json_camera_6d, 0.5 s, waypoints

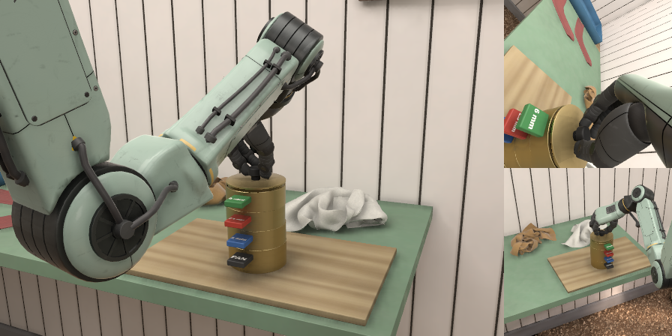R 8 -2 844, 26 76 60, -73 -25 64, 17, tips 20 38 149, 27 76 151, 5 72 149, -16 69 145. Camera 397, -2 -97 -25
{"arm": {"position": [0.008, -0.002, 0.844], "rotation": [-0.631, 0.605, -0.486, -0.730, -0.251, 0.635], "gripper": 0.017, "thumb": [0.020, 0.038, 0.149], "index": [0.027, 0.076, 0.151], "middle": [0.005, 0.072, 0.149], "ring": [-0.016, 0.069, 0.145]}}

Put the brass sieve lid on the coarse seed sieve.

{"arm": {"position": [0.007, 0.004, 0.846], "rotation": [-0.630, 0.606, -0.486, -0.731, -0.251, 0.635], "gripper": 0.002, "thumb": [0.023, 0.049, 0.145], "index": [0.027, 0.065, 0.148], "middle": [0.005, 0.072, 0.149], "ring": [-0.016, 0.069, 0.145]}}
